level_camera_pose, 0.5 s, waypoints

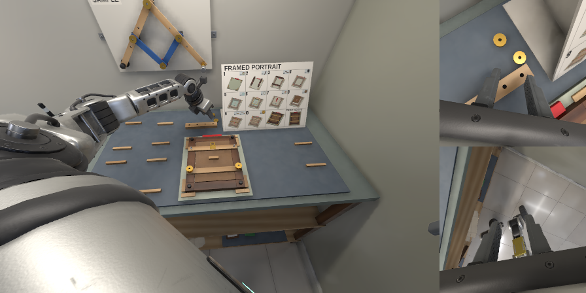R 392 296 61, 0 100 0, 66 0 -75, 36. L -56 447 604, 30 88 38, 76 2 -65, 36. Base. Head 36 48. Camera 526, 0 74 67, 100 0 0
R598574265500600500566500425036 L486612401530588538576502435036 B500500500 E500500

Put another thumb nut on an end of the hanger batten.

R598574265500600500565500424036 L489616417527585546586500449036
